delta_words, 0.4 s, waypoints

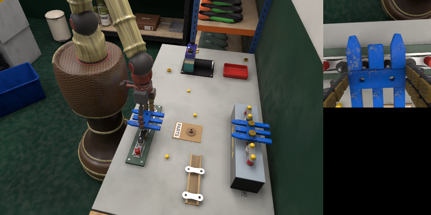R -72 718 640, 0 100 0, 22 0 98, 93. Base. Camera 1623, 0 72 70, 100 0 0

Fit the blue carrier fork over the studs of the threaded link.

R left 5 down 23 away 1 cw 1 close 9 B500500500
